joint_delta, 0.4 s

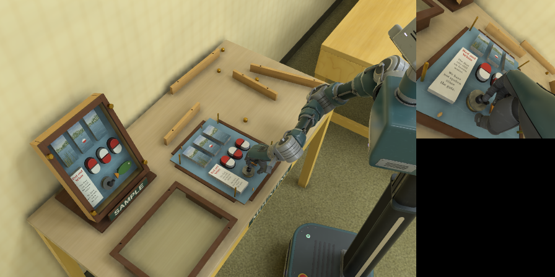R joints 32 24 -71 113 -1 -102 91, 433 -11 56, 4 -1 -100, 92 -39 4, 13, tips 15 26 125, 15 66 124, 7 43 74, -10 40 66, -21 39 60. Torso joints 776. Base. Camera 373 899 1326, 16 -61 -77, -97 -26 0

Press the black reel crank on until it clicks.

R496502501493512506498504t500498500i500508503m500500500r500500500l500500500 T499 B500500500
